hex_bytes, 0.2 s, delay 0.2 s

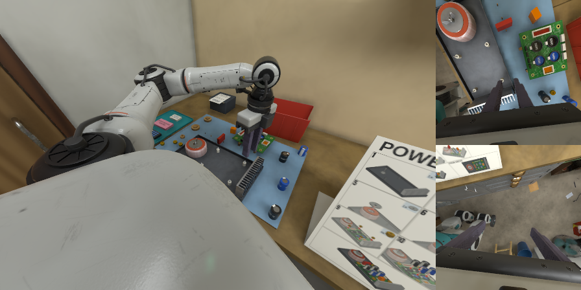R 396 224 -324, 0 100 0, 54 0 -84, 128. L 114 362 374, 0 100 0, 75 0 66, 33. Base. Head 58 42. Camera 440, 0 67 74, 100 0 0

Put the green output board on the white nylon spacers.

800800800800800800000823A2182E802809760A66800800800800800
